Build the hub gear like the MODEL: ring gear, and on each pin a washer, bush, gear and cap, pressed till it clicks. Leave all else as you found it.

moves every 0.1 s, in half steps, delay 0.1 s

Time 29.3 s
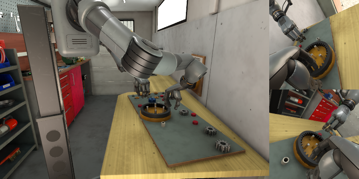C517 R547581438500600500436500577027t517525623i525568624m506568625r487540567e505513360 L509581482500600500436500577028t517475623i526431625m506431625r487460566e445498567

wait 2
Lt500501501i500498501m500501500
Lt500509502i501489503m500508496
Lt500522501i502479502m500521478
Lt501529499i503470498m500522464
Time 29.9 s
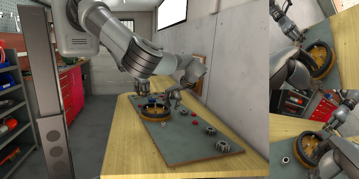C517 R547581438500600500436500577027t517525623i525568624m506568625r487540567e505513360 L509581482500600500436500577031t517478624i526427626m506433624r487460566e445498567

Lt500527497i502475497m500513461
Lt500518497m500505473
Lm500501488
Lt500504499m500501495
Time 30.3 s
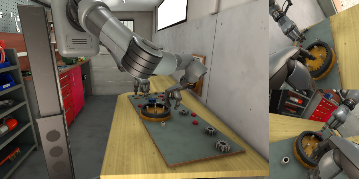C517 R547581438500600500436500577027t517525623i525568624m506568625r487540567e505513360 L509581482500600500436500577067t517509623i529396624m506455580r487460566e445498567

Li500499500
Rt500499500i500502501
Rt500492502i501511503m500493496
Rt500478502i502523502m500479478
Rt500470500i503531499m500477462
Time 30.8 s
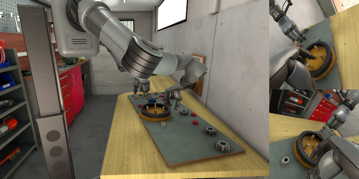C517 R547581438500600500436500577033t517520625i526575627m506564622r487540567e505513360 L509581482500600500436500577072t517513622i529394624m506456575r487460566e445498567

Rt500472497i502524497m500487461
Rt500482496i501514497m500496473
Rm500499488
Rm500499495
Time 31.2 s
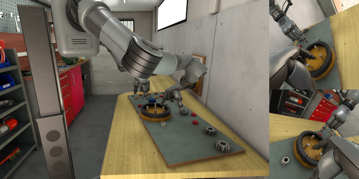C517 R547581438500600500436500577069t517489622i529603624m506545578r487540567e505513360 L509581482500600500436500577072t517513622i529395624m506456575r487460566e445498567

hold
R499502510500502500500t500505501i499494501 L499502508500498500500t500495502i499505502
R499504524500504500500t500510502i499488501 L497504520500496500500t500489502i499511501
R498506548500510500500t500511501i499489500 L495510540500492500500t500489502i499511501
R496510574500516500500t500512499i499489496 L492516559500486500500t500490500i499511498
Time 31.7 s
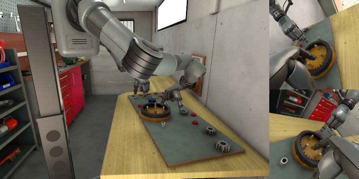C517 R547581440500600500437500578062t517492623i528598625m506544575r487540567e506514362 L509582484500600500435500576064t517508623i528400625m506456575r487460566e444498568

R494514592500520500500t500512493i499488489 L489522579500478500500t500491496i499511492
R492514604500526498500t500513487i499487485 L488524591500472500500t500490491i499512486
R491514610500530498500t501512486i500491488 L489526597500470500500t500488485i499511486
R491516610500532498500t501505499i500497500m500500499r500500499 L489526597500468500500t500490487i500503493
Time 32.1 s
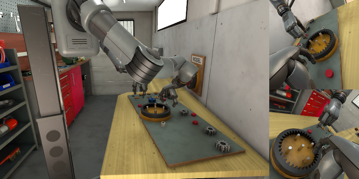C517 R546584459500600500449500586037t517509617i527580615m506544575r487540567e508520371 L507586499500600500424500565041t517494620i527417617m506456575r487460566e432498572

R493516608500532500500t500499499i500500499m500499500r500499500 L489526597500468500500t500496494i500502497
R493516610500534498500t500500499i500500499m500499500r500499500 L489526595500470500500t500500501i500501499e449496505
R493516610500534498500t500508496i499492496m500500498r500500499 L490526591502474500500t500496501i499507498m500500497r500500498e459496503
R491516610502534498500t500500498i500500499m500501500r500501500 L491526580502480500500t500498499i500501499m500500499r500499500e468500500
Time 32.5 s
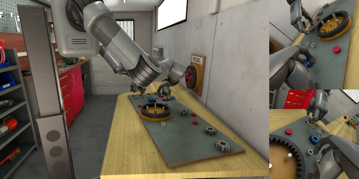C517 R545587482499600499471500596030t517513612i527577610m506543575r487540567e509526386 L505592520500600499411500546030t517486610i527423609m506456575r487460566e419497573

R493516610502534498500t500502498i500499499 L493526555500486500500t501494497i500504499m500500498r500500499e478508497
R491518610500534498500t500498498i500504500r500500501 L496526528t500503500i500498500m500500501r500500501e491514495
R493516610500532498500m500500501 L499520508t500502499i500498501r500500501e499514496
R493516608500530498500 L500510500e500506498
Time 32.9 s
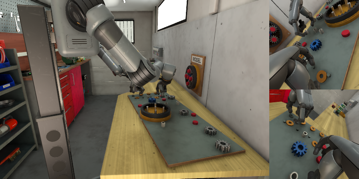C517 R543591506499600500496500600027t517517609i527575609m506544575r487540567e507531404 L503597533500600500407500536024t517482608i526426608m506456573r487460566e414498573

R494516604500526498500 Le502504498
R493516596500522498500 L500500500
R495520570500516498500
R497526538
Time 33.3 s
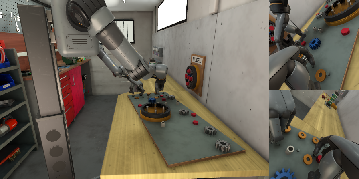C517 R541594529499600500515501599028t517516608i527577609m506544575r487540567e503529426 L503599533500600500407500536028t517484608i527424609m506456574r487460567e414499573

R500524512502504498500
hold
hold
hold
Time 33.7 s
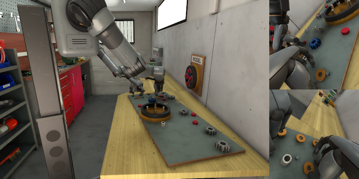C517 R541598534500600500519500598028t517516608i527577609m506544575r487540567e500528432 L503599533500600500407500536028t517484608i527424609m506456575r487460567e414499573

hold
hold
hold
R502502498
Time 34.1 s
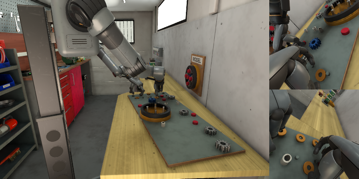C517 R541598534500600501519500598028t517516608i527577609m506544575r487540567e500528432 L503599533500600500407500536028t517484608i527424609m506456575r487460567e414499573

hold
hold
hold
L500502498
L503504494
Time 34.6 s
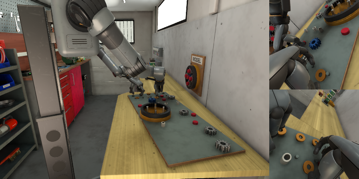C517 R541599534500600500519500598028t517516608i527577609m506544575r487540567e501528432 L503599533500600500407500536028t517484608i527424609m506456575r487460567e414499573

L503506494
L503508496
L500510498
L500512498
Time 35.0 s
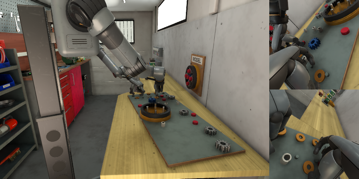C517 R541599534500600501519500598028t517516608i527577609m506544575r487540567e501528432 L504600532500600500407500536028t517484608i527424609m506456575r487460567e415501572

L500512498
L500512500
L500510500
L500510500
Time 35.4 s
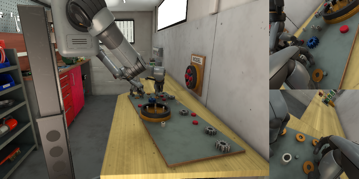C517 R541599534500600500519500598028t517516608i527577609m506544575r487540567e501528432 L504603532500600500407500536028t517484608i527424609m506456575r487460567e415503571

L500512500
L498512500
L498510500
L500510500
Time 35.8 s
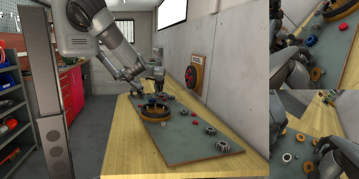C517 R541599534500600500519500598028t517516608i527577609m506544575r487540567e501528432 L504605532500600500407500536028t517484608i527424609m506456575r487460567e415505570

L500508500
L500500500
hold
Li500499500
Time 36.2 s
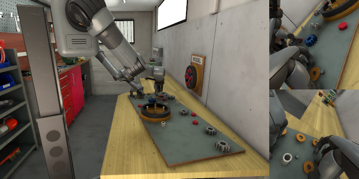C517 R541598534500600501519499598028t517516608i527577609m506544575r487540567e501528432 L504605532500600500407500536028t517484608i527424609m506456575r487460567e415505570

hold
hold
L500500500
Lt500495500i500504500
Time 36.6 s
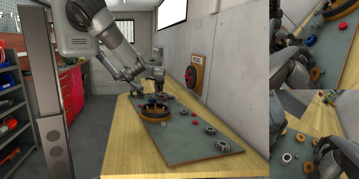C517 R541598534500600501519500598028t517516608i527577609m506544575r487540567e501528432 L504605532500600500407500536028t517484608i527423609m506456575r487460567e415505570

hold
Li500505500
Lt500497500i500505500
Li500505500
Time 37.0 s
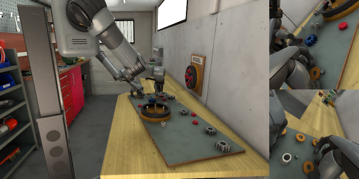C517 R541599534500600500519500598028t517516608i527577609m506544575r487540567e501528432 L504606532500600500407500536022t517480608i526428609m506456575r487460567e415505570

Lt500498500i500505500
Lt500498500i500505500
Lt500497500i500505500
Lt500496500i500502500
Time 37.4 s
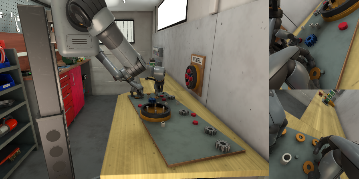C517 R541599534500600500519500598028t517516608i527577609m506544575r487540567e501528432 L504605532500600500407500536016t517477608i526434609m506456575r487460567e415505570

Lt500499499
Lt501498499i500503499m500500498r500500498
Li500503498m500500497r500500497
Lt501496499i500505498
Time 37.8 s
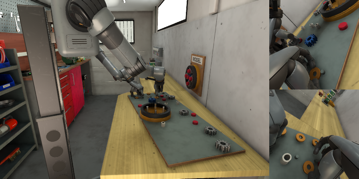C517 R541599534500600500519500598028t517516608i527577609m506544575r487540567e501528432 L504605532500600500407500536015t517476608i526435609m506456573r487459566e415505570

L500498500m500500497r500500497
L500496500t500497499m500500497r500500497
L500494500m500500497
L500494500m500500497r500500497
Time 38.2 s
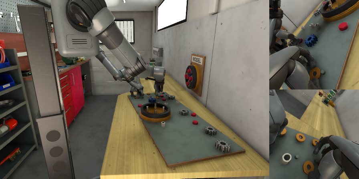C517 R541599534500600500519500598028t517516608i527577609m506544575r487540567e501528432 L504605532500600500407500536014t517475608i526435609m506456570r487459562e415505570

hold
hold
R500484500 L500498500m500500499r500499499
R501468496
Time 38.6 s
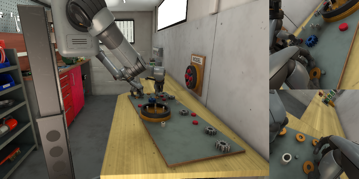C517 R541598534500600500519500598028t517516608i527577609m506544575r487540567e501528432 L504604532500600500407500536014t517475608i526434609m506456567r487459559e415504571

R499454478
R496448455500502500500e517516432
R496462427500506500500
R493482404500510502500 L498496498
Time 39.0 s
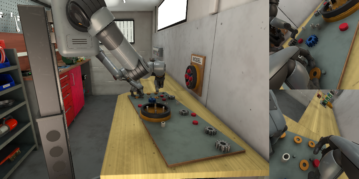C517 R541588528501600501520499598028t517516608i527577609m506544575r487540567e503530424 L504604532500600500407500536014t517475608i526434609m506456567r487459559e415504571

R492494394500514502500 L500482498
R492496394500514500500 L501466494
R492498396498516500500 L507450477
R492498396498516502500 L516442454500502500500
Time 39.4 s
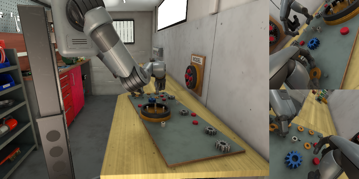C517 R540587505501600501530499595028t517516608i527577609m506544575r487540567e499536402 L504599531500600500407500536014t517475608i526434609m506456567r487459559e415502572

R492498394500518502500 L526456427500506500500
R494498394500518500500 L535476406500512500500
R494500394500518500500 L538488396500514500500
R494498394500518502500 L538490396500516500500
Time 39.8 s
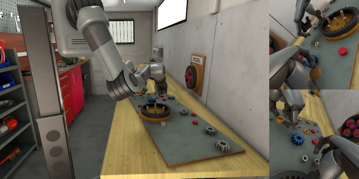C517 R538586483501600501542499591028t517516608i527577609m506544575r487540567e490538382 L510591514500600500409500542014t517475608i526434609m506456567r487459559e421502571

R492498396498518502500 L536490398500518500500e570528473
R492498396498516500500 L536490398500518500500e575524468
R492498396498516500500 L538490396500516500500e576524462
R494496396500516500500 L536490396500516500500e575524456
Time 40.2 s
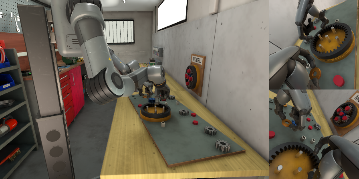C517 R536585460500600501554499584028t517516608i527577609m506544575r487540567e479534364 L518589492500600500415500553014t517475608i526434609m506456567r487459559e436509565

R494496396500516500500 L536490396500516498500e573520451
R494498398498514500500 L536490398498516500500
R492500406498512500500 L535492406498514500500
R495502421500510502500 L529496419500510500500
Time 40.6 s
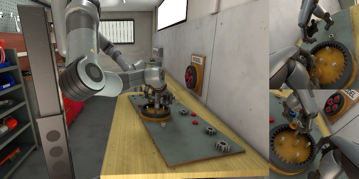C517 R535585438501600501563499578028t517516608i527577609m506544575r487540567e467525349 L526588470500600500422500563014t517475608i526434609m506456567r487459559e452513555

R496512451 L517508448
R499520478 L507518477500502498500
R499518496 L503516496
R498506502
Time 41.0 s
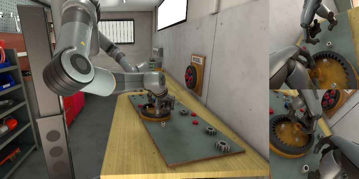C517 R534588428500600501566500576028t517516608i527577609m506544575r487540567e462519344 L529590460500600501425500566014t517475608i526434609m506456567r487459559e459516546

L500500502498500500500
hold
hold
hold
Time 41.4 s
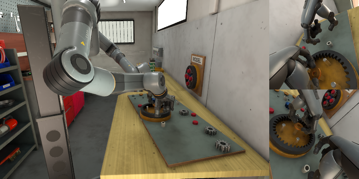C517 R534588428500600501565500576028t517516608i527577609m506544575r487540567e462519344 L529590460500600500425500566014t517475608i526434609m506456567r487459559e459517546

Rt500499503i500503505m500500504
Rt499492511i501512513m500505522
Rt499481514i502522514m500527542
R500500500t500474510i502524508m500552543
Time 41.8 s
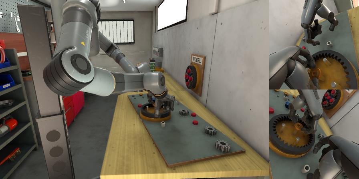C517 R534588428500600501565500576038t517511616i527586619m506545590r487540567e462519344 L529590460500600500425500566014t517475608i526434609m506456567r487459559e459517546

Rm500555526
Rt501490500m500538507
Rt500496499m500517499
Rm500506499
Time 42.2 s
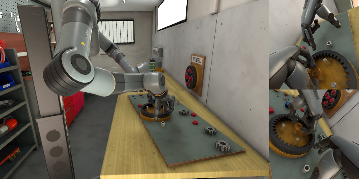C517 R534588428500600501565500576096t517488622i529606623m506603625r487540567e462519344 L529590460500600500425500566014t517475608i526434609m506456567r487459559e459517546

Rt500503501i500498501m500498500
R500504500t500509502i499492501m500491500 L496502499
R500506500t500512502i499489501m500488500 L494506501
R500508500t500511501i499488500m500488500 L496508501
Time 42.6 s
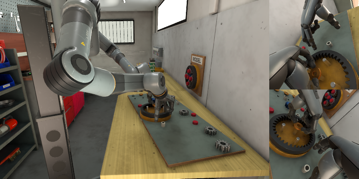C517 R534588428500600501565500576091t517493624i528600625m506600625r487540567e462519344 L529591460500600500425500566014t517475608i526434609m506456567r487459559e459517546

R502508500t500511500i499489500m500488500 L502508502
R502508500t500509500i499488500m500488500 L502508500
R502508500t500510500i499488500m500488500 L502510500
R500508500t500510500i499489500m500488500 L500512500
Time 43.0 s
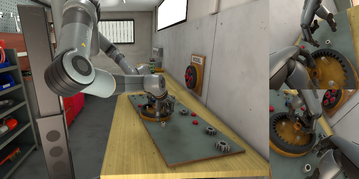C517 R535590428500600501565500576062t517506624i527585625m506585625r487540567e462520344 L529592460500600500425500566014t517475608i526434609m506456567r487459559e458518545

R500508500t500509500i499488500m500488500 L498512500
R500508500t500509500i500495500m500495500 L498510500
R500508500t500509500i499495500m500495500 L498510502t501497499i499506498m500500498r500499499
R500508500t500502499m500497499 L498512502
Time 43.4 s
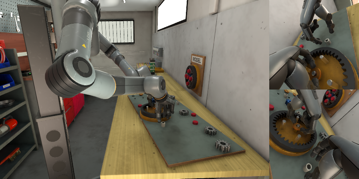C517 R535592428500600501565500576040t517517624i526573625m506573625r487540567e462521345 L529595460500600500425500566014t517475608i526434609m506456567r487458559e458519544

R500508500t501511498i499490499m500491498r500500498 L498510500
R500508500t500503500i500499500m500499500r500501500 L498506500
R500508500t500509498i500496499m500497499r500500499 Lm500499499r500500499
R500508500t499498500i500503500m500503501r500500501
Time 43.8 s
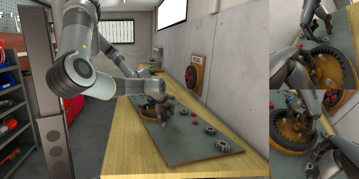C517 R535594428500600501565500576027t518525623i525568625m506568624r487541566e462522346 L529597460500600500425500566013t517475608i526434609m506456565r487458558e458520543

R500510500i500502500
R500510500
R500510500t500498501
R498510500
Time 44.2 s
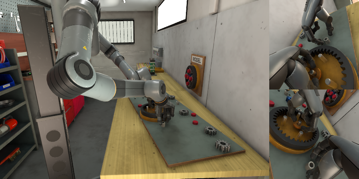C517 R535596428500600501565500576030t517524623i526570624m506570624r487540567e462522346 L529597460500600500425500566014t517475608i526434609m506455564r486458557e458520543

R498510500
R498510500
R500510502
hold
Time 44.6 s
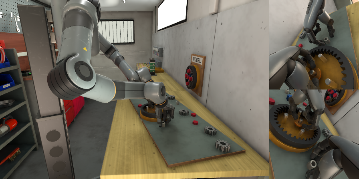C517 R535598428500600501565500576031t517523624i526570624m506570624r487540567e462523347 L529597460500600500425500566014t517475608i526434609m506455564r486458557e458520543

hold
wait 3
R498500498
hold
R498498500
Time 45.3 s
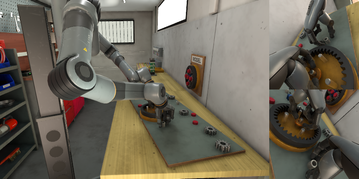C517 R535599428500600501565500576031t517523624i526570624m506570624r487540567e462524347 L529597460500600500425500566014t517475608i526434609m506455564r486458557e458520543

hold
hold
Rt500504500i500498500m500498500 Lt501498499i500505498
Rt500506500i500496500m500495500 Lt500499499i500502499
Lt500501500i500499500
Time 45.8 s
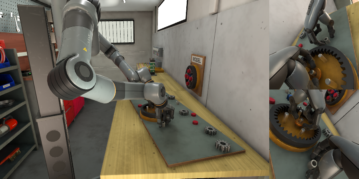C517 R535599428500600501565500576028t517525624i526569624m506569624r487540567e461524347 L529597460500600500425500566014t517475608i526434609m506455564r486458557e458520543

Rt500505500i500496500m500495500 Lt500502500i500498500
Rt500505500i500496500m500495500 Lt500503500i500498500
Ri500496500m500495500 Lt500504500i500495500m500501504r500501503
Rt500505500i500496500m500495500 Lt500502500m500501507r500502506
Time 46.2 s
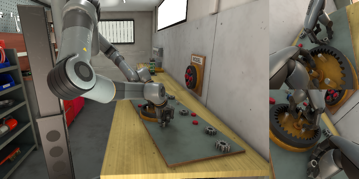C517 R535599428500600501565500576016t517531624i525564624m506562625r487540567e461524347 L529597460500600500425500566017t517477608i526432610m506455564r486458557e458520543

Rt500500499i500496500m500499500 Lm500502508r500502506
Rt500502500i500499500m500499500 Lm500500506r500501506
Rt501509497i500497499m500496498r500500499 Lm500500504r500500504
Rt502517495i500494498m500493497r500500497
